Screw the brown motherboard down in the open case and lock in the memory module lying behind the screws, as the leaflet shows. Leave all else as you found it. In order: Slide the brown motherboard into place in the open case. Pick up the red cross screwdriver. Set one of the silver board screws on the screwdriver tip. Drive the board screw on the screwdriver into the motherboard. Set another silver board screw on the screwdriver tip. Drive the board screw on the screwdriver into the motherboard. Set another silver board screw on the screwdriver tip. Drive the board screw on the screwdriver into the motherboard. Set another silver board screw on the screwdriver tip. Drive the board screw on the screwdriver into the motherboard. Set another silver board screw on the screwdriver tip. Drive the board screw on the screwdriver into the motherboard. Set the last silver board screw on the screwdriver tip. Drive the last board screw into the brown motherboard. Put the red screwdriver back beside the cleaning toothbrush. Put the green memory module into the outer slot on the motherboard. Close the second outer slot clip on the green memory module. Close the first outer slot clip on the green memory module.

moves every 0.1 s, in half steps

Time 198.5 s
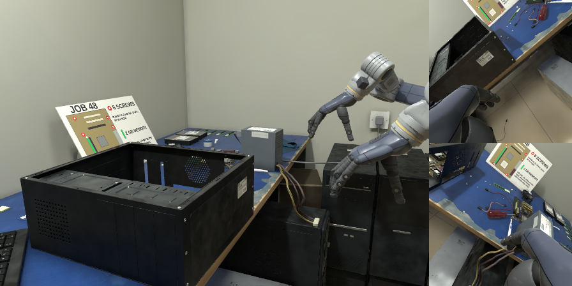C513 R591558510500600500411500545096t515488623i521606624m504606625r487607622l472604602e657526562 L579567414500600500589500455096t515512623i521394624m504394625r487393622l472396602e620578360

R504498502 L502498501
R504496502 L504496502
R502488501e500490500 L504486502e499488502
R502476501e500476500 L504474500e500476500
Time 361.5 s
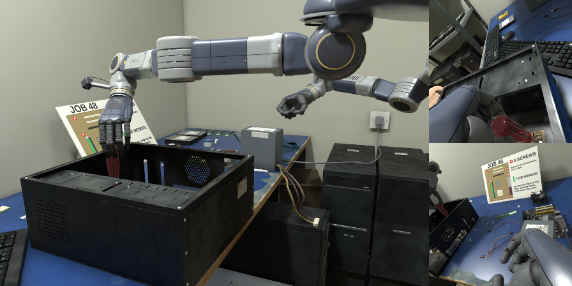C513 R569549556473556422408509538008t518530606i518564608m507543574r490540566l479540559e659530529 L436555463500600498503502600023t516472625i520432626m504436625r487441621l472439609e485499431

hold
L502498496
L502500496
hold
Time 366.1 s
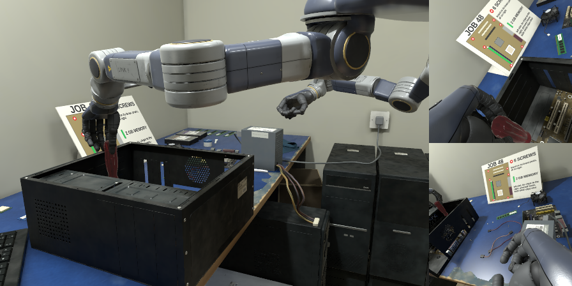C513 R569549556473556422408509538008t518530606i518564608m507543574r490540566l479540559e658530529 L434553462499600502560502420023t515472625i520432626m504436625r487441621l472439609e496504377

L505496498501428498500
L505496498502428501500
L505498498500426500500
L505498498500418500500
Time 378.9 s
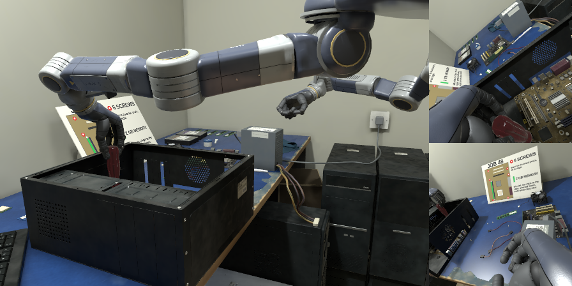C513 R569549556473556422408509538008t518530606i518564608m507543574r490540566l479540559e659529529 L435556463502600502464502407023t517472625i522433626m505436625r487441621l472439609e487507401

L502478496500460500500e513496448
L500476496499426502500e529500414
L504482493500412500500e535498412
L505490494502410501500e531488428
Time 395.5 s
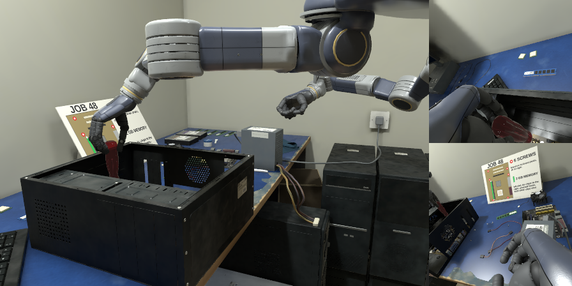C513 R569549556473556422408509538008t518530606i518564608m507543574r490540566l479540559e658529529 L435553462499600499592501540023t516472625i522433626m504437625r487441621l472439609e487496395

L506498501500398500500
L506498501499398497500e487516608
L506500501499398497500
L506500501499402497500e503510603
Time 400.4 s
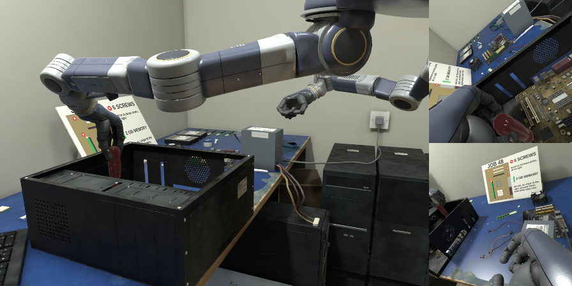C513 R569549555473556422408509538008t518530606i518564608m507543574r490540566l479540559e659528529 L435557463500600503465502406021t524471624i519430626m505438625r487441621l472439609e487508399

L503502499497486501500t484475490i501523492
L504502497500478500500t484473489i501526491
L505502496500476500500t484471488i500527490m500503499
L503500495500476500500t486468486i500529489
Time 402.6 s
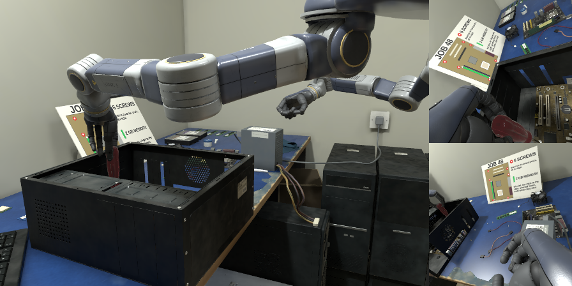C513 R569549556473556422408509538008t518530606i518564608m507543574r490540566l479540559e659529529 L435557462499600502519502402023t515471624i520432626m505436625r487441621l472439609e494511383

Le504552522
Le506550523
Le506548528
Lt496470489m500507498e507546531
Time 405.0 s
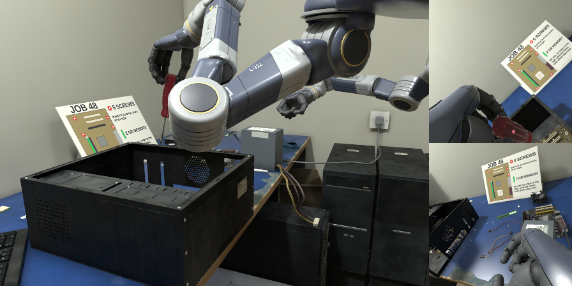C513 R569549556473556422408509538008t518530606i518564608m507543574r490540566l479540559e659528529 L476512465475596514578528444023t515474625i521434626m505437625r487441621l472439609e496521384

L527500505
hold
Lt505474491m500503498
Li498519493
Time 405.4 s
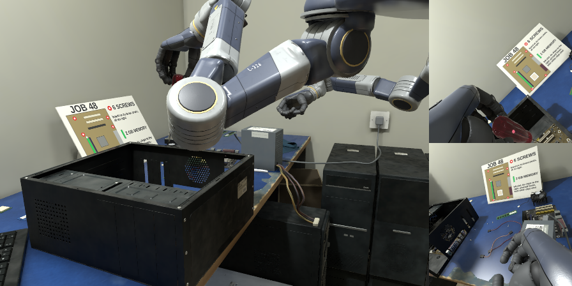C513 R569549556473556422408509538008t518530606i518564608m507543574r490540566l479540559e659529529 L479512465477596514577527443023t515473625i522433626m504437625r487441621l472439609e496521385

Lt505473491m500504498
Lt505472490i499522492m500505498 B498498507
Lt505468488i500524491m500506498 B494493520
L504496497 B491488532
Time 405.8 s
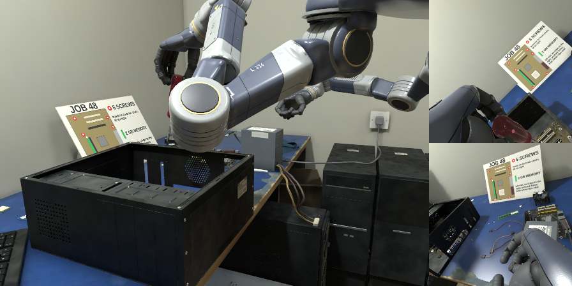C513 R567550554476556421407509535008t518530606i518564608m507543574r490540566l479540559e657529530 L479512462477596513579527445023t516472625i521433626m504437625r487441621l472439609e499521381

B492488532
Lt504469488 B495493519
Lt504470489m501505498 B498498512
L495504504500500500500t504472490i498523492m501504499 B500500522
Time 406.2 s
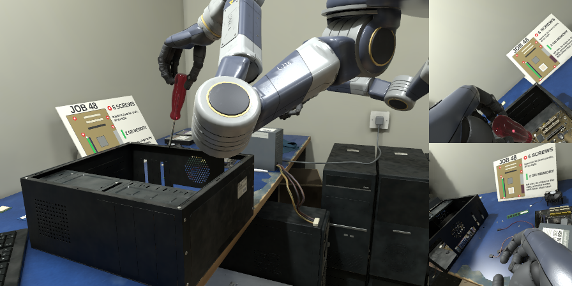C513 R563549549481556420405509529008t518530606i518564608m507543574r490540566l479540559e654528532 L482511451475596512582528450022t516472625i522433626m504437625r487441621l472439609e506520373

B501500539
Lt504473491i498522493 B500500551
Lt504474491 B499499554
Lt504475492i499521493m500504499 B499499548
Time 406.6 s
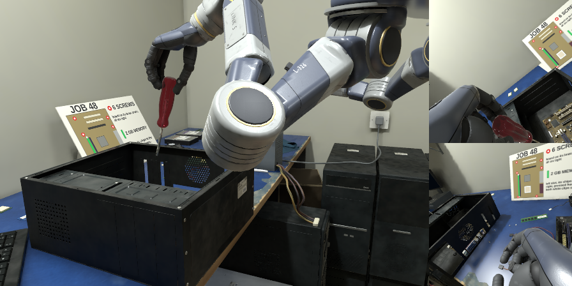C513 R544549540493556418402509515008t518530606i518564608m507543574r490540566l479540559e638529535 L478512431474596509589527463023t516472625i521432626m505437625r487441621l472439609e514521357

Lt504476492i499520493 B500499534
Lt504477493i499519494m500503499 B500500515
L501498507t503478493
Lt503479494
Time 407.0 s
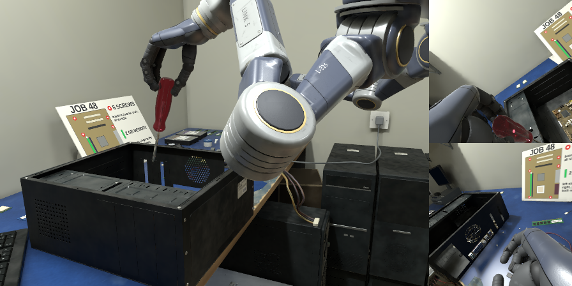C513 R537549535498556417401509509008t518530606i518564608m507543574r490540566l479540559e630528536 L478512422473596507591527468023t516473625i521432626m504437625r487441621l472439609e518521350

Lm500502499
Lt503478493
hold
hold
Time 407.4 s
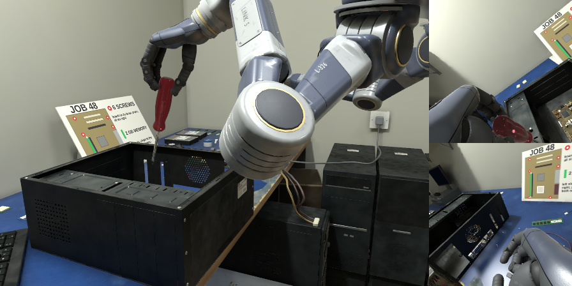C513 R538549535498556417401509509008t518530606i518564608m507543574r490540566l479540559e631529536 L478512422473596507591528468023t516473625i521433626m504437625r487441621l472439609e518521350

Lt503475492i499520493m501503499
Lt503474491i499521493m501504498
Lt503473491
Lt504473491
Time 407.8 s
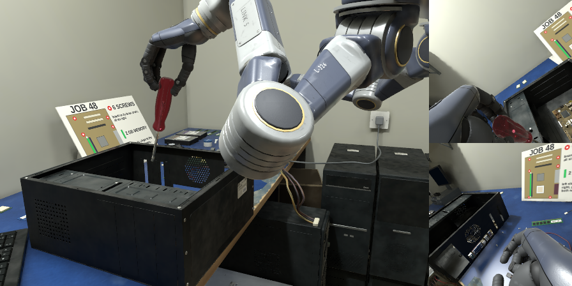C513 R538549535498556417401509509008t518530606i518564608m507543574r490540566l479540559e631529536 L478512422473596507591527468023t516473625i522433626m505437625r487441621l472439609e518521350

Lt504472490i498522492
hold
hold
Lt504471490
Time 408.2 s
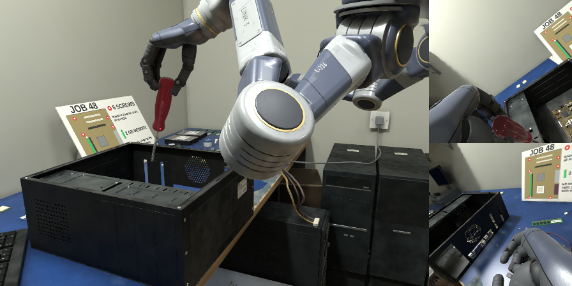C513 R538549535498556417401509509008t518530606i518564608m507543574r490540566l479540559e631529536 L478512422473596507591528468023t516472625i521433626m505437625r487441621l472439609e518521350

hold
hold
R504498502 Lt504472490
Lt504473491
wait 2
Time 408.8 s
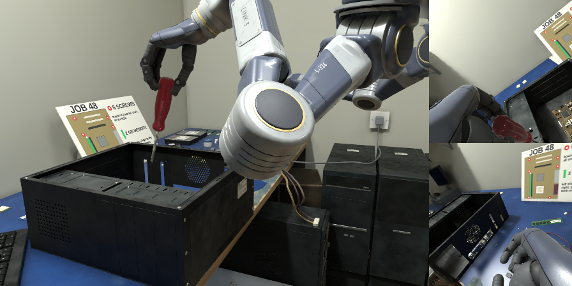C513 R538549535498556417401509509008t518530606i518564608m507543574r490540566l479540559e631528536 L478512422473596507591527468023t517472625i520433626m505437625r487441621l472439609e518521350

Rt500500501i500501502
Rt500494508i499508510m499501510
Rt501481516i500522516m498510530
Rt500466516i502535514m499537546
Rt499467509i504532505m500558539
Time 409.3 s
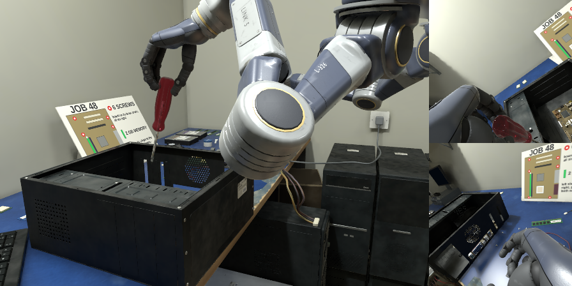C513 R538549535498556417401509509043t518512622i517587625m505553606r490540566l479540559e631528536 L478512422473596507591527468023t517472625i520433626m505437625r487441621l472439609e518521350

Rt498476501i506518500m501546520 Lt503474491i500521493m500503499
Rt497489498i505506499m501527503
Rm501512499
hold
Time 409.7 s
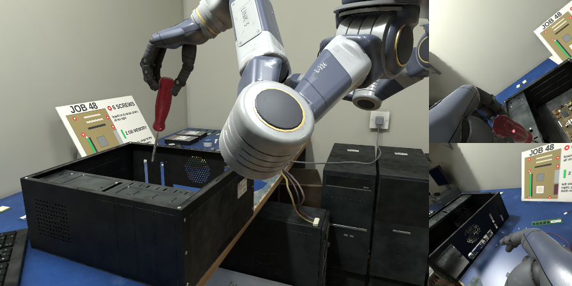C513 R538549535498556417401509509096t515489623i523605624m506602625r490540566l479540559e631528536 L478512422473596507591527468023t516472625i522433626m505437625r487441621l472439609e518521350

Rt500499500
hold
Rt500506501i500497500m500496500 L504498500t504475492
R500496496499500502500t500516502i500489501m500488501 L512498515502506501500
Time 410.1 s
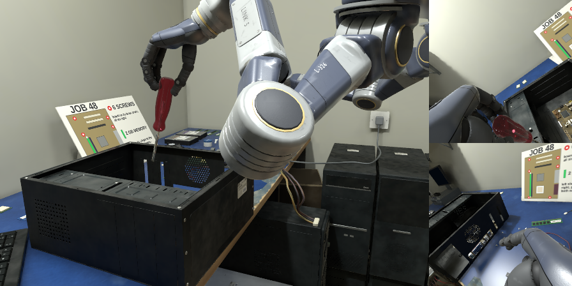C513 R538549535498556417401509509096t515491624i523601626m506604625r490540566l479540559e631528536 L479512423473596507590528468023t516472625i522433626m505437625r487441621l472439609e518521350

R495492493t500515501i500489500m500487500 L522498536502512501500
R491488491496498503500t500512500m500488500 L534498556504520500500t504476492
R491486491495498504500t500510500i500492499m500488500 L541498573506526501500
R489484490495500506500t500512500i500489500m500488500 L547496583506528501500e465494541
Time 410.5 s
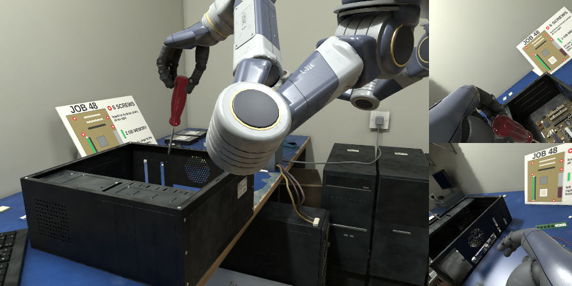C513 R535547533497554416401507508065t515508625i523589625m506587625r490540566l479540559e629528536 L486512437475596515584529454023t516472625i522433626m505437625r487441621l472439609e513521356

R486482488495500506500t500507500i500488500m500489500 L550496587506530501500e465490545
R483480485495498506500t500504500i500495500m500495500 L551498588506530501500t504475492e464496551
R481478484493498505500t500502500i500496500m500496500 L551500588508530502500e469498556
R483478485493498505500t500507499i500496499m500497499 L550504587509530500500e474504554
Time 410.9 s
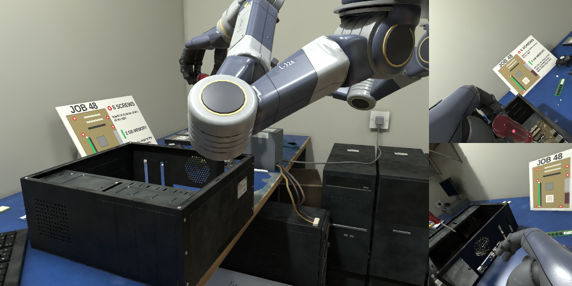C513 R531542530496550413400503506050t515514625i523580625m506579625r490540566l479540559e626528535 L496512457478594525571533438023t516472625i522433626m505437625r487441621l472439609e506519367

R483478485495498506500t500500499i500499500m500499500 L548510586507532499500e480512555
R485478485495498506500t500508499i500495500m500495499 L546520585506530501500e487522552
R485480485495498506500t500498501i500500501m500500501 L547530583508528502500e495528549
R487482486495500506500 L547534583508528502500e498534546
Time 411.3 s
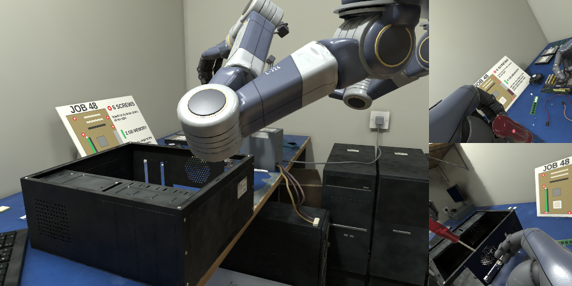C513 R526538527495546411400499505043t515518624i523576626m506576625r490540566l479540559e622527534 L507517477485593534555536425023t516472625i522433626m505437625r487441621l472439609e502523379

R489484487495500504500 L545534582508530502500e503532547
R489486490495498504500t500499500m500501500 L544534579506528501500e504532545
R491486491 L543532574506526501500e505528543
R493488492498500504500 L536528566506524501500e506522537
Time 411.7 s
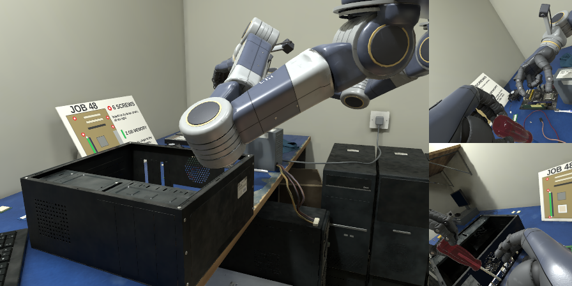C513 R524535525495543410400496504046t515516625i523577626m506577625r490540566l479540559e620526534 L516525495492591540537540416023t516472625i522433626m505437625r487441621l472439609e503529389

R494490490496500503500 L530522554506520501500t505475492e505518530
R496492491496500503500 L522516541504514500500e504512522
R498492495 L515512528504510500500e503506515
R500496496 L510506514e503506508
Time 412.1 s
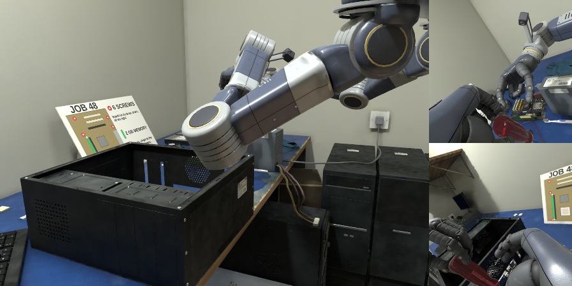C513 R522533524494541409400495504046t515516625i523577626m506577625r490540566l479540559e619526533 L521529503496590543529542414023t517473625i522433626m505437625r487441621l472439609e503531394

hold
L503498499
hold
R503498499
hold
L501498498
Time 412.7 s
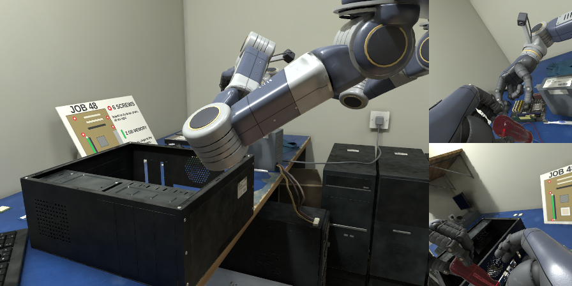C513 R522533524494541409400495504046t515516625i523577626m506577625r490540566l479540559e618526533 L521529504496590544529543414023t517473625i522433626m505437625r487441621l472439609e503532395

L499498497
hold
hold
R502506479
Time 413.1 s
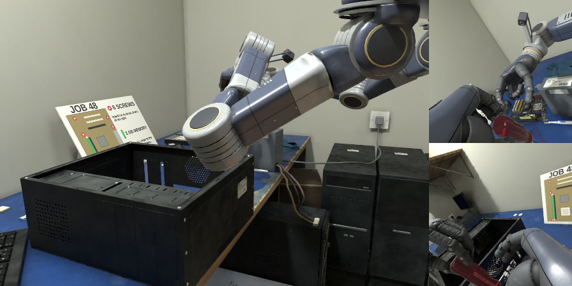C513 R522533524494541409400495504046t515516625i523577626m506577625r490540566l479540559e618526533 L520529504496590544529543414023t517473625i522433626m505437625r487441621l472439609e503532395

R501516460499498502500
R500520453
R500518453
R500516457
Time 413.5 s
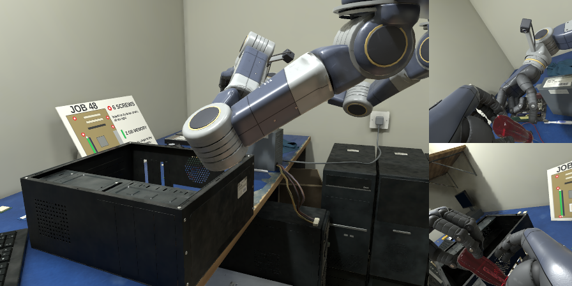C513 R522538514494541409400494503046t515516625i523577626m506577625r490540566l479540559e621533531 L520529504496590544529543414023t517473625i522433626m505437625r487441621l472439609e503532395

R500512466
R500506482
R503502495
hold
hold
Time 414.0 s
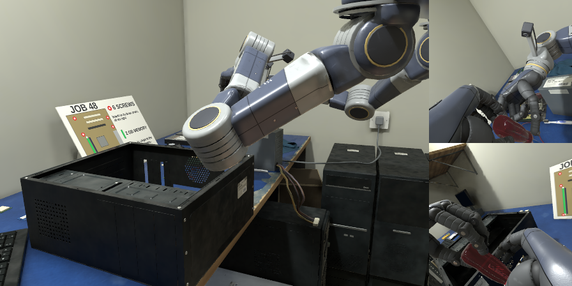C513 R521539510494541409400494503046t515516625i523577626m506577625r490540566l479540559e622535529 L520529504496590544529543414023t517473625i522433626m505437625r487441621l472439609e503532395

Rt500505500i500494500m500496500
Rt500513500i500487500m500488500
Ri500487500m500488500
Rt500507500i500493500m500494500
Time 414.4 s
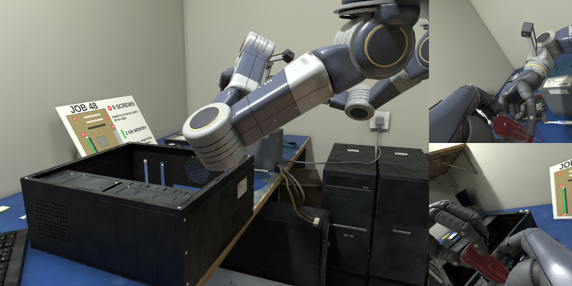C513 R521539510494541409400494504028t515525625i524568627m506567626r490540566l479540559e622535529 L520529504496590544529543414023t517473625i522433626m505437625r487441621l472439609e503532395

Rt500501500i500496499
Rt502517495i499488496m500493497r500500499l500500499
Rt503532487i498481493m499485493r500500497l500500497
Rt505539482i497477492m499482492
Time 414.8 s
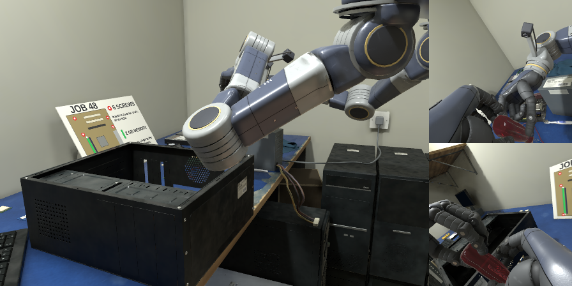C513 R521539510494541409400494503024t515527624i524567626m506565625r490540564l479540558e622535529 L520529504496590544529543414023t517473625i523433626m505437625r487441621l472439609e503532395

Rr500500497
Rt505540481i496475491m500482492r500500497l501500498
Rt505539482i496476491l501501498
Rt504535485i497477492m499484493r500500497l501501498
Rt504532487i497479493m498486494r500500497l500500498
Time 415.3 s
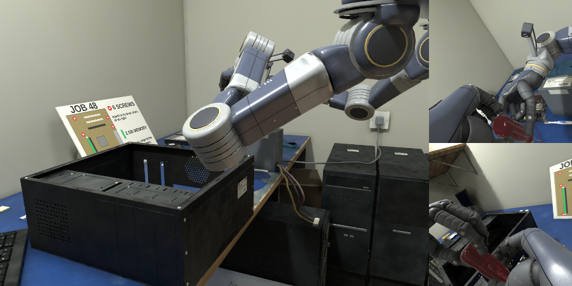C513 R521539510495541409400494503023t515528624i524567626m507565625r490540560l479540555e622535529 L520529504496590544529543414023t516472625i523433626m505437625r487441621l472439609e503532395

Rt503527490i498482494m499488495l500500498 L503500499t504481494i498516495m500502499
Rt503525491i497483495m500489496r500501498l500500498 Lt501493499i499505499m500501500
Rt503524492m500490496l500501498 Lt500501500i500499500m500499500r500499500l500499500
Rt503523492i498484495r499501498 Lt500502500i500498500m500498500r500497500l500497500
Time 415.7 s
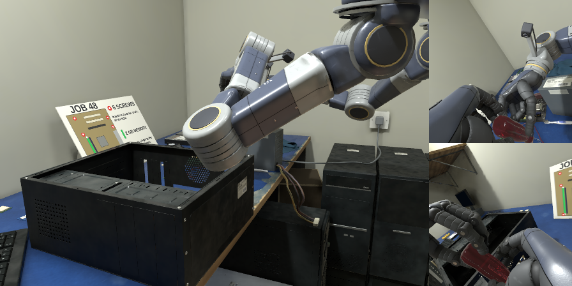C513 R521539510495541409400494503024t515527624i524567626m506565625r491541558l479541552e622535529 L520529504496590544529543414026t516474625i523431626m505436625r487441621l472439609e503532395

Rt503524492r499501499 Lt500503500i500497500m500496500r500496500l500496500
Rt504526491i498483495l500501499 Lt500504500i500496500m500495500r500495500l500495500
Rt504527490m500489496r500502499 Lt500505499i500495499m500494500r500489500l500489500
Rt504529490i497483495 Lt500503499i499498499
